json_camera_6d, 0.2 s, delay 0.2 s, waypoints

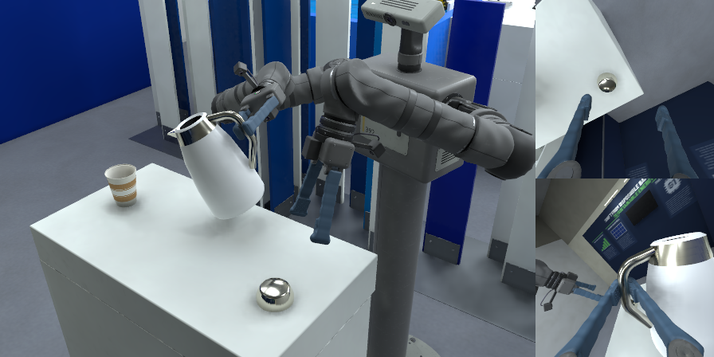R -52 -107 1188, -29 56 -78, -81 29 51, 9. L 75 80 977, -25 94 22, 21 27 -94, 124. Camera 749, -4 -87 -50
{"right": {"position": [-0.052, -0.107, 1.188], "rotation": [-0.516, -0.774, -0.367, -0.806, 0.293, 0.514], "gripper": 0.009}, "left": {"position": [0.075, 0.080, 0.977], "rotation": [0.945, 0.192, 0.264, 0.207, 0.273, -0.939], "gripper": 0.124}}

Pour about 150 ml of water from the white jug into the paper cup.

{"right": {"position": [-0.152, -0.142, 1.237], "rotation": [-0.724, -0.641, -0.256, -0.638, 0.480, 0.602], "gripper": 0.000}, "left": {"position": [0.077, 0.079, 0.977], "rotation": [0.946, 0.189, 0.264, 0.207, 0.275, -0.939], "gripper": 0.124}}
